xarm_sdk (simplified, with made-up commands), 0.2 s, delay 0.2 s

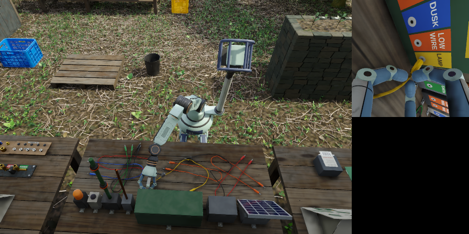R 743 -306 38, 82 -15 -55, 29 -73 62, 9, tips 0 -13 133, 10 6 132, -11 6 132. Base. Camera 1340 -92 1359, -67 -4 -74, -6 100 0
arm.set_servo_cartesian([742.9, -305.7, 37.7, 131.9, -33.9, 53.3])
arm.set_gripper_position(55)
arm.move_thumb(0.0, -13.4, 132.5)
arm.move_index(10.4, 5.8, 132.4)
arm.move_middle(-11.0, 5.9, 132.4)
base.move(0.0, 0.0, 0.0)

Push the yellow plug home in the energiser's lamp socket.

arm.set_servo_cartesian([744.4, -305.6, 37.8, 132.0, -34.0, 53.4])
arm.set_gripper_position(0)
arm.move_thumb(0.0, -7.0, 132.7)
arm.move_index(4.7, 2.9, 132.4)
arm.move_middle(-6.2, 3.5, 132.3)
